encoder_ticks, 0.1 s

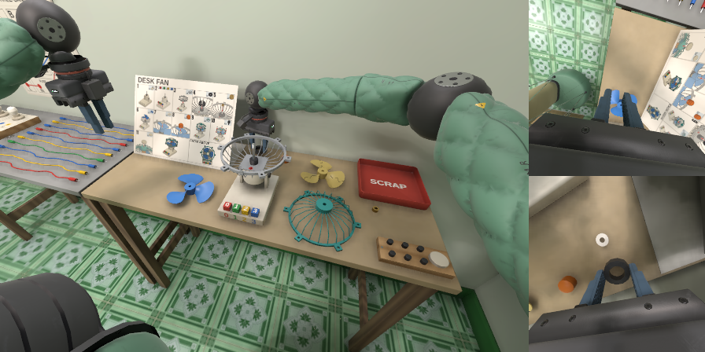R joints 98 -7 -106 66 -76 77 -102, 806 315 39, 1 0 -100, 13 99 0, 43. L joints 133 99 -107 125 100 -115 -56, 460 603 246, 0 0 -100, 100 9 0, 20. Torso joints 522. Camera 140 39 510, 71 27 -65, 36 -93 0
3161,1968,839,2801,1181,2924,887,43,3566,3180,829,3473,3181,745,1408,20,522

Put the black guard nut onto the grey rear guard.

3191,1979,863,2819,1195,2953,872,33,3566,3180,830,3473,3181,744,1408,20,522
